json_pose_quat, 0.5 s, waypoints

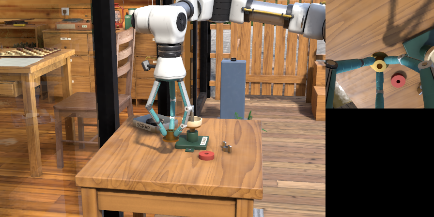R 510 108 895, 0 0 -100, -81 -59 0, 20, tips 0 -16 199, 14 8 200, -15 8 199. Camera 223 1270 1296, 25 -93 -27, -97 -25 -2
{"arm": {"position": [0.510, 0.108, 0.895], "rotation": [0.001, -0.892, 0.453, 0.001], "gripper": 0.020, "thumb": [0.000, -0.016, 0.199], "index": [0.014, 0.008, 0.200], "middle": [-0.015, 0.008, 0.199]}}

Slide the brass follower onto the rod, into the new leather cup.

{"arm": {"position": [0.484, 0.029, 0.975], "rotation": [0.001, -0.890, 0.456, -0.001], "gripper": 0.006, "thumb": [0.000, -0.006, 0.196], "index": [0.000, 0.001, 0.195], "middle": [-0.001, 0.000, 0.193]}}
